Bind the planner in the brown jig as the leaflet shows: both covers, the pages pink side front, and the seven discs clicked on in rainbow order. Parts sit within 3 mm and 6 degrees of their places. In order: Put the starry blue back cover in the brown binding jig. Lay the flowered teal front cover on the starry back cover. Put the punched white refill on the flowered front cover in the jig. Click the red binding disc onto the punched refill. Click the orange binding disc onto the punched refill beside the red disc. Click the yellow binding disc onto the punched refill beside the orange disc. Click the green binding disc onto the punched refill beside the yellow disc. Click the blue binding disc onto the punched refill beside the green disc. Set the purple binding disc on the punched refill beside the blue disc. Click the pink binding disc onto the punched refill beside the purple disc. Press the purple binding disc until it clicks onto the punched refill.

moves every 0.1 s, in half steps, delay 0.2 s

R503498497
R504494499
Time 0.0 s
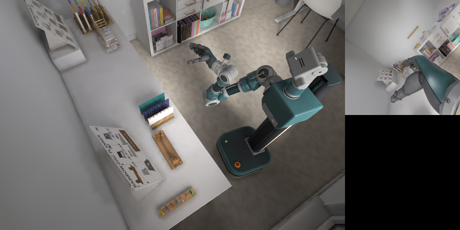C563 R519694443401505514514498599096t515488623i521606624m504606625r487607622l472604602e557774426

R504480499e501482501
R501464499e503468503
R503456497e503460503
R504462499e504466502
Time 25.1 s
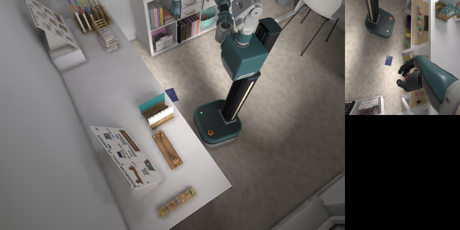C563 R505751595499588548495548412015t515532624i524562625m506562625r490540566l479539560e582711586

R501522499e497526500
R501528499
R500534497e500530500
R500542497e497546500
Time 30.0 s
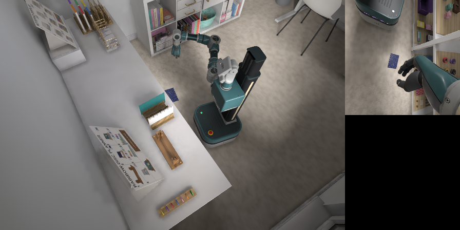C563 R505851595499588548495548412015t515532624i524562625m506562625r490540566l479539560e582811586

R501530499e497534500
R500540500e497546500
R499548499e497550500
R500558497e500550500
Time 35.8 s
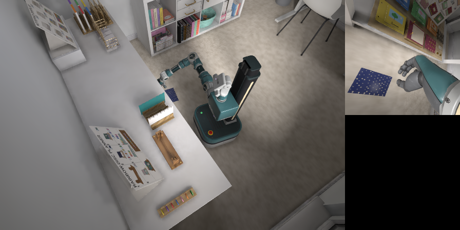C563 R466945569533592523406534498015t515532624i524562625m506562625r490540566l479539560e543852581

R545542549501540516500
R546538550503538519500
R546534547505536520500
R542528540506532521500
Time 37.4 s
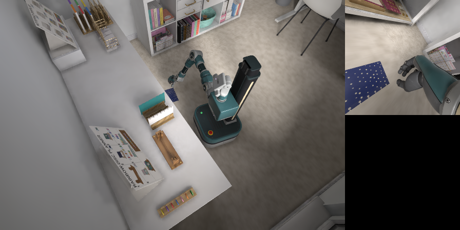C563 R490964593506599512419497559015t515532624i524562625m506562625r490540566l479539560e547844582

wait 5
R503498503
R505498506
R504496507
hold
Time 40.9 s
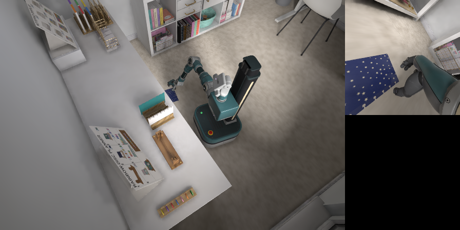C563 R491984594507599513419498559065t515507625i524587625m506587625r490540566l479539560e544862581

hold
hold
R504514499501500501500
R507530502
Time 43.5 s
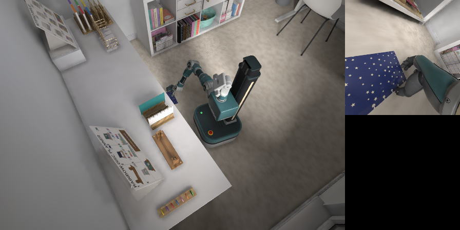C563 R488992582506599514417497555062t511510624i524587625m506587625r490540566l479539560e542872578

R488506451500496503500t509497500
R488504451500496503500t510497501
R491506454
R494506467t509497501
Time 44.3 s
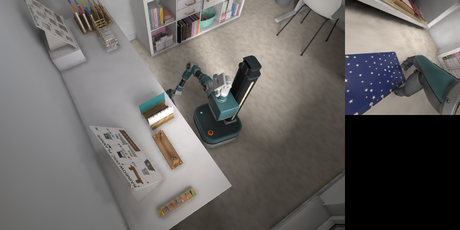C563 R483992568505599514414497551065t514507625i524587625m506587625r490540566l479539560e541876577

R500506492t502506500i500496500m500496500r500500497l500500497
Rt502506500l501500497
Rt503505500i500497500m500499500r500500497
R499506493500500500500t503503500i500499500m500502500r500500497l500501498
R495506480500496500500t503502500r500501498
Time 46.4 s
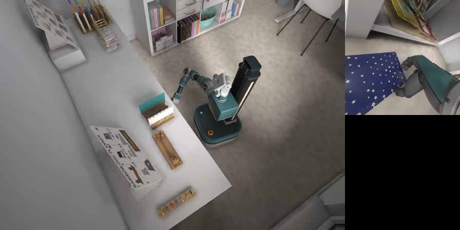C563 R473992537501599515406497533063t512509624i523586625m506586625r490541564l479539558e534887569

R492504459500494500500
R494504470
hold
hold
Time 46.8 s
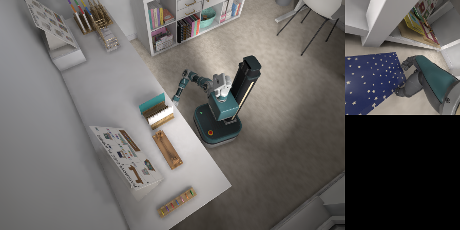C563 R471992529501599515404497528063t511508624i524586625m506586625r490540565l479539558e532891565

R502506496
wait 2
R504498502t504504500i500496500m500496500
R505490506t504508500i500494501m500494500r500500498l500501499
R504478507499498501500t503508500r500500497l500500497
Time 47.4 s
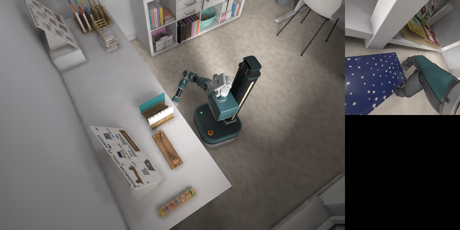C563 R470992526501599515404497527064t511507624i524586625m506586625r490540565l479539558e532892565

R504472504498496504500t501507500i500496500m500495500
R508476500497488508500t501506500i500496500m500495500r500500497l500500498
R514486495494478514500t500502500i500496500r500500504l500500504
R517492495492472518500t500506500i500492500m500493500
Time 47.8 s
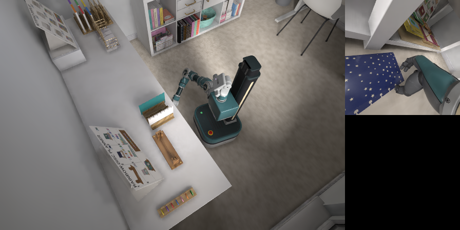C563 R471988527499599514403496525049t515516624i524580626m506580625r490540562l479539556e533888567

R519496494492470518500t500510500i500488500m500488500
R520498492492472518500t500511500i500487500m500488500
R514498495494480514500t500509500i500494500m500495500
Rt500503500i500496500m500496500
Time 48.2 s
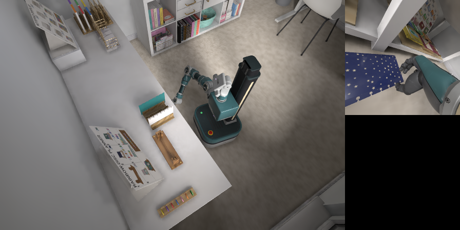C563 R474986526486599508401485507032t515523624i524570626m506570625r490540566l479539560e537885572

Rt500499500m500499500
Rt500504499i500496499m500496499r500500498l500500499
R504498499501494504500t500501500i500499500m500499500r499500500l501500500
R513496496501484513500t500505499i500498499m500498499r500500499l500500499
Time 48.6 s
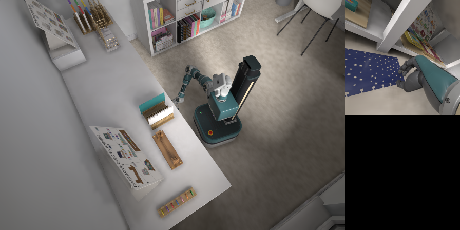C563 R475986525479598503402479499018t515531624i524563626m506563625r490540566l479539560e539884573

R521494494499476520500t500499500i500501500m500500501r500500501l500500501
R523494492498472521500
R522496491499470523500t500498501
R522496491499472523500
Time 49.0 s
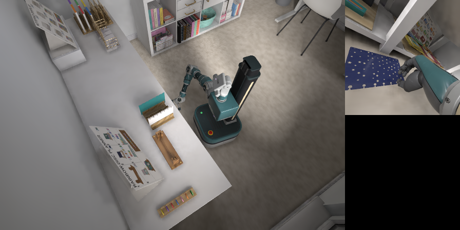C563 R477986524471596501405472489012t515533624i524560625m506561625r490540565l479539559e541883574

R523496492498472521500
R521496494498472521500
R520496492499472523500
R520500492499476520500
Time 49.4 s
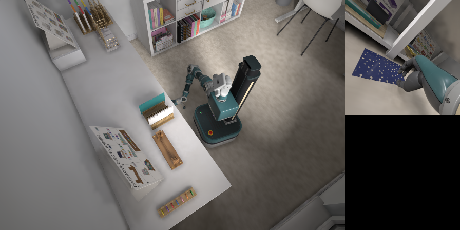C563 R482985522457590493415457470015t515531625i524561625m506561626r490540566l479539560e544884575

R514506495499482514500
R506514497
R501516499
R500510500500498500500
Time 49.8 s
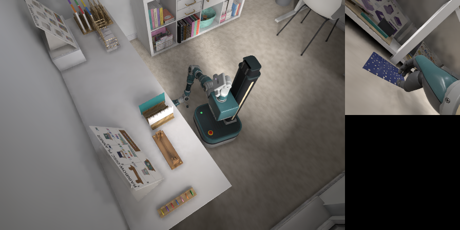C563 R485985521447583484428446456015t515531625i524561625m506561626r490540566l479539560e545886575

hold
R500500500500500500500
hold
hold
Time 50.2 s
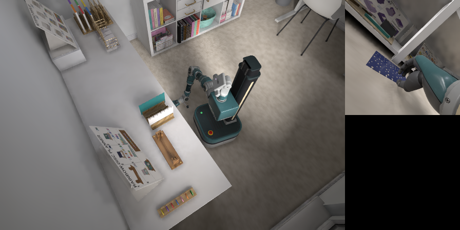C563 R485987521447583483429445455015t515531625i524561625m506561626r490540566l479539560e545888574

hold
R500506503
R498514507
R498516504
R500512500
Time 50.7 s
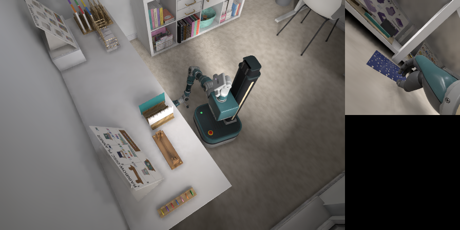C563 R485988521447583483429446455015t515531625i524561625m506561626r490540566l479539560e545888574

R500508500
R500504500
hold
hold
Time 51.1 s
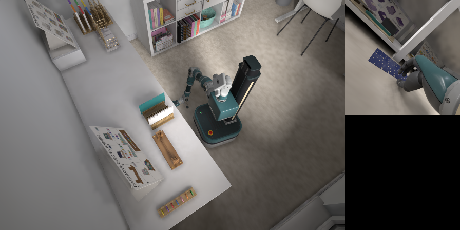C563 R485990522447583483429445455014t515533624i524561625m506561626r490540566l479539560e546890573

hold
R492502494
R486502491
R482502489t500498500
R482502489t500497500
R484502488
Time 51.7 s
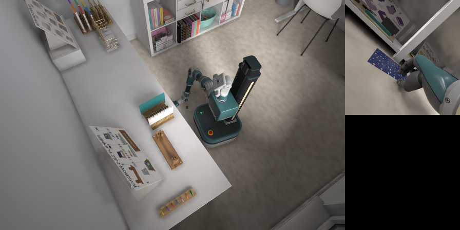C563 R484991521447583483429446455013t515533624i524561625m506561626r490540566l479539560e545891572

R485500489
R486500491t501497501
R488502492
hold
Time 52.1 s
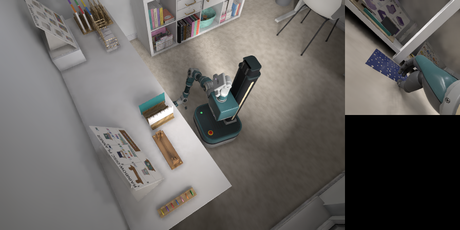C563 R480991519447583483429446455015t514532624i524561625m506561626r490540566l479539560e545892572

hold
Rt502498501
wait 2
R493502495t502498501
R492502494
R490502493
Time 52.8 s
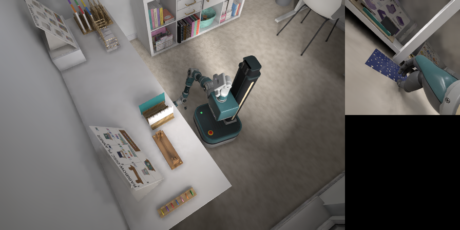C563 R480990519447583483429446455015t514532624i524561625m506561626r490540566l479539560e544892571

R492504494t503499501
R492504494
hold
hold
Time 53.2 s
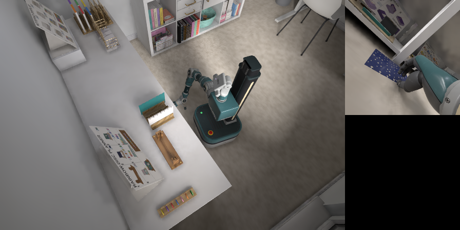C563 R479990518447583483429446455016t514530625i524561625m506561626r490540566l479539560e544892571

Rt504501500
hold
Rt504502500
hold
R493504495497500506500
R493502495495500507500t504503500
R494500497495500507500
R495498494495500507500
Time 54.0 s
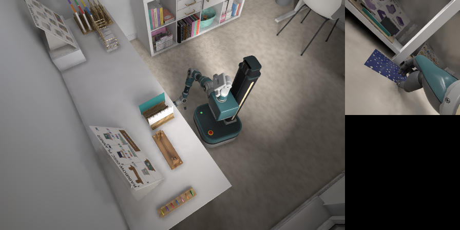C563 R479990518447583483429445455017t514530625i524561625m506561626r490540566l479539560e544892571

R495494494t504505499
R495490494497500506500t504506499
R494484497t503507498
R494482497t500509498
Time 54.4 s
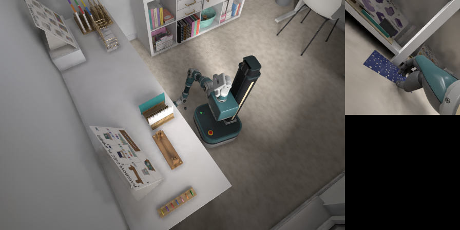C563 R479989518445581481431443456019t517528626i524561625m506561626r490540566l479539560e544893571

R493488498498502504500t499509498
R493494498t498510497
Rt498511497
Rt497511497
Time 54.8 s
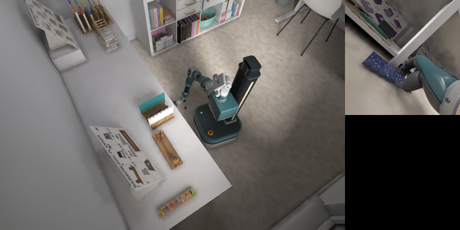C563 R479987518443580481431441457019t518528625i524561625m506561626r490540566l479539560e544891572

Rt498512497
Rt498512497
Rt499512497
R492492497t500513497
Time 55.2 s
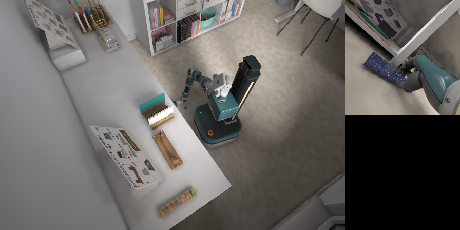C563 R479987518443580481431441457018t515529625i524561625m506561626r490540566l479539560e545892572

R492484497497500506500
R492476497495500507500t501514496
R490470495495500507500
R487468495495500507500
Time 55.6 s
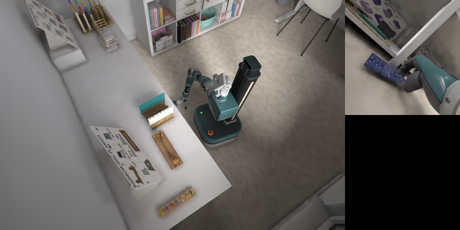C563 R479986518443580481432440457017t514530625i524561625m506561626r490540566l479539560e545891572

R486466494495500510500t501512497
R483464491494500511500
R482466489494500511500
R479468489494500508500t502508498
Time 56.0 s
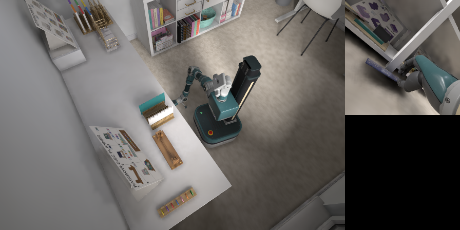C563 R478979517440577479435437459012t514534624i524561625m506561626r490540566l479539560e545888574

R479470489494500508500t501501500
R483472491495500507500t501495502
R486478491497500506500t500493502
R490484493497500506500t500493502
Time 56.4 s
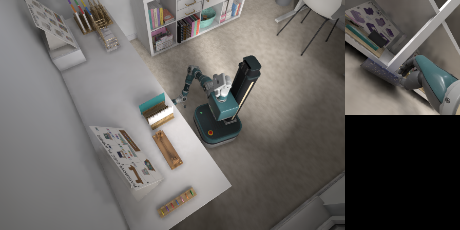C563 R474972515436572475438432461005t515541622i524561625m506561626r490540566l479539560e544886574

R493490495t500494501
Rt500495501
Rt500495501
R500498500
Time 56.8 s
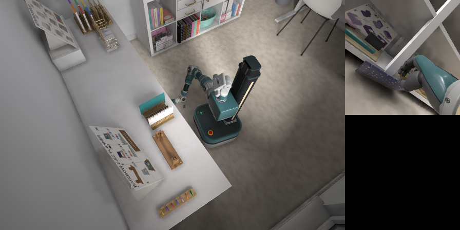C563 R472970514434570474440429462013t516534624i524561625m506561626r490540566l479539560e544885574

Rt499497501
hold
hold
R499500499500500503500t499500500
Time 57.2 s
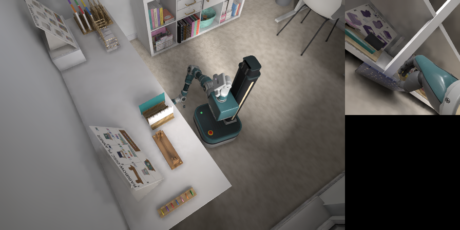C563 R472969514434570474440429462017t515530625i524561625m506561626r490540566l479539560e544885574

R497498497498500504500t499501500
R493494495494500508500
R490490493492500512500t500501500
R488490492491500514500
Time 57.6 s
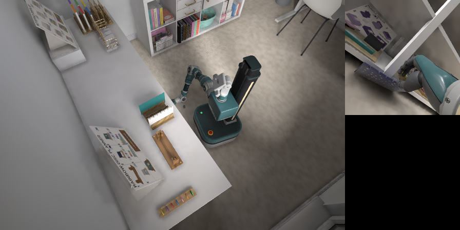C563 R472969514432569474441428463016t515531625i524561625m506561626r490540566l479539560e544885574

R486490491491500514500
R485490489491500517500
R485490489489500518500e491528481
R483492491488500519500t500497500
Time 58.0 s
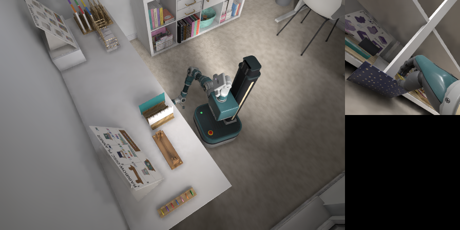C563 R469966512426560469449420468013t515534624i524561625m506561626r490540566l479539560e544889573

R485494489488500519500t500497500
R489496491489500515500t500499500
R490496493492500512500
R493498495495500510500t500501500
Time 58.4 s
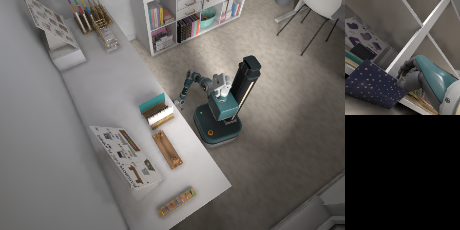C563 R466964510419546465461412475015t515531624i524561625m506561626r490540566l479539560e542895569

R497500497497500506500
hold
R500500500
hold
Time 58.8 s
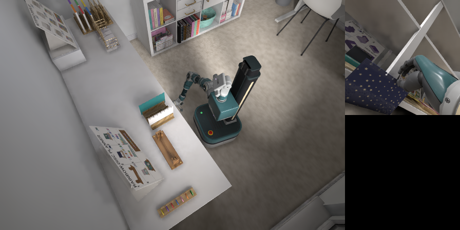C563 R465964509416541464465409478015t515532624i524561625m506561626r490540566l479539560e542899566

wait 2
R499502499
R500506497503500497500
R500510494506500492500
R502510493509498486500
R502508493512498481500
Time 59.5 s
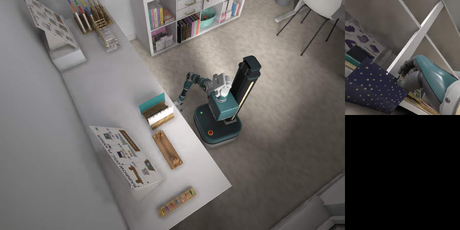C563 R464965509416541464465409478015t515532624i524561625m506561626r490540566l479539560e542899565

R505504493515498478500
R507502493517498477500
R509504495519496474500
R507504496519494474500
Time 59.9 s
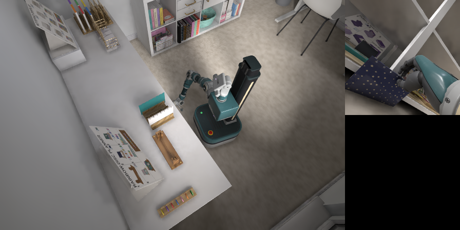C563 R465968507423555467453417470015t515532624i524561625m506561626r490540566l479539560e542895568

R506502497518496472500
R506504497518498472500
R506504497519498474500
R504504499518496478500
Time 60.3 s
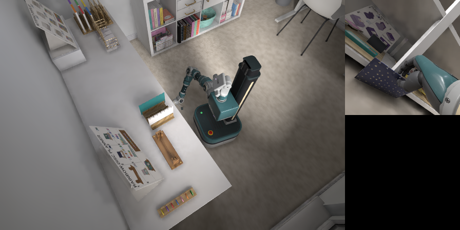C563 R467969506437573474439433458015t515532624i524561625m506561626r490540566l479539560e541887572

R504502499515496481500
R503500497509498486500
R500498497505500493500
hold
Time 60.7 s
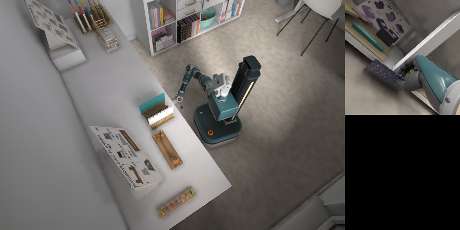C563 R469971506452586482430450449015t515532624i524561625m506561626r490540566l479539560e540881574

hold
hold
Rt500505500i500496500m500494499
hold
Rt500505500i500495500m500495500
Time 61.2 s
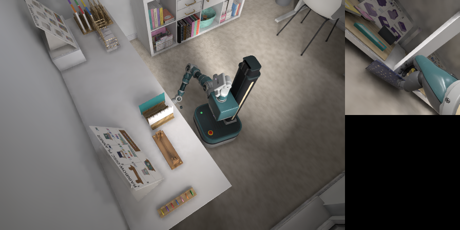C563 R469971506454587484429453448015t515532624i524561625m506561626r490540566l479539560e540881575

Rt500505500i500495500m500496500
Rt500505500i500495500m500495500
Rt500505500i500495500
Rt500503499i500499499m500499499l500500499
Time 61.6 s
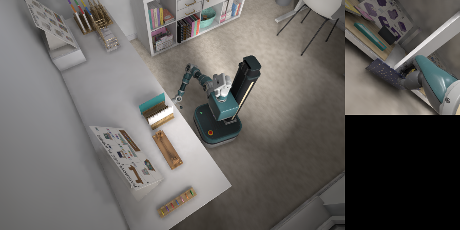C563 R469971506454587484429453448004t515537625i524557625m506555625r490540566l479539560e540881575

Rt501507497i499498499m500498498r500500498l500500498
Rt501508497r500500497l501500497
Rt501508497i499496499m500495498r500500497
Rr500500497l501501497
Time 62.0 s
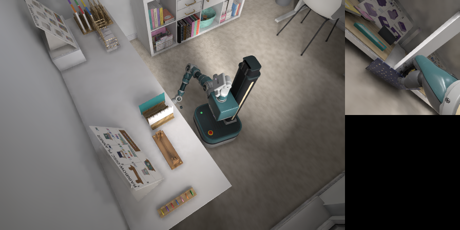C563 R469971506454587484429453448000t515539625i524553625m506554625r490540566l478539559e540881575

Rr500500497
Rr500500497l500500498
R501494501r500500497l500500498
R506488503
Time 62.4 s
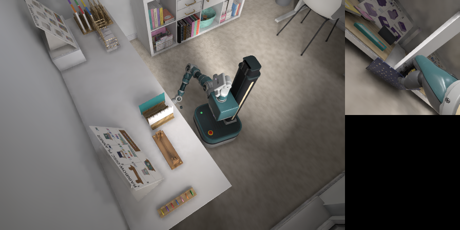C563 R469971506454587484429453448000t515540624i524553625m507553625r490540561l479540555e540881574

R507480505
R510476505501500499500r499501499l500501499
R511472506505500493500
R514468509506500489500
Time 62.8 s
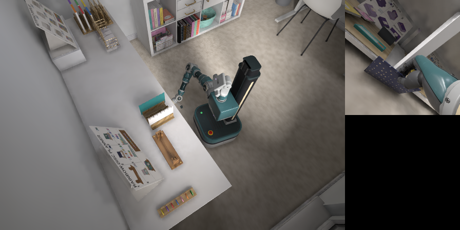C563 R470969507454587484429453448000t515540624i524553626m507553625r490540559l479540554e540879575

R515464511509500486500r500501499
R516460512511500485500
R519458512511500485500
R522458512511500485500
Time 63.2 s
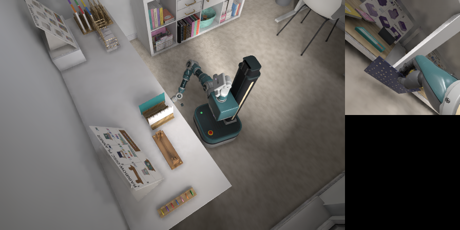C563 R473963509461591488426461446000t515540624i524553626m507553625r490541558l478541553e541870578

R525458515509500486500
R528454518509500486500
R530452518511500485500
R533452518509500483500
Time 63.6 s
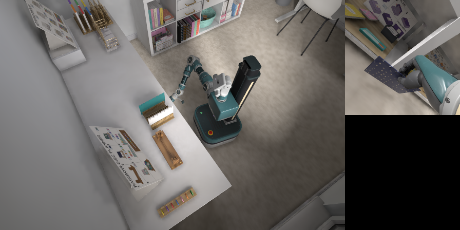C563 R478954512471596494422473443000t515540624i524553626m507553625r490542558l478541553e543859581

R535452520509500483500
R533450521511500485500
R532452520511500485500
R532454520509502483500e515428489
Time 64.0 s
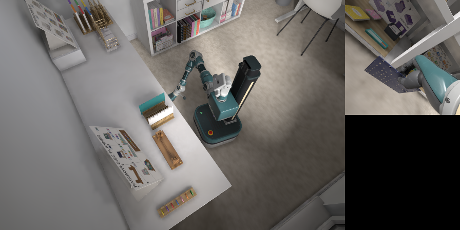C563 R485944516482598501420486442000t515540624i524553626m507553625r490542558l478541553e547845582

R525464515509502486500
R512480508505500493500
R504494502
hold
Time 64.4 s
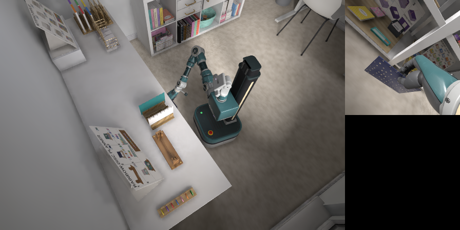C563 R492934520493599508419499442000t515540624i524553626m507553625r490542558l478541553e550830580

hold
hold
Re504508504
Re510516507
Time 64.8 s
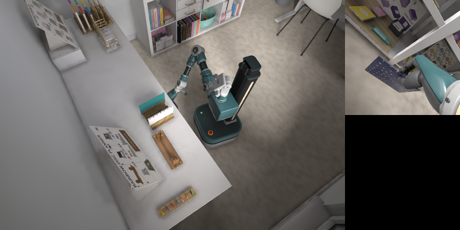C563 R492934521494599509419500442000t515540624i524553626m507553625r490542558l478541553e550829580

Re519524512
Re518522511
Re517522509
Re517522509
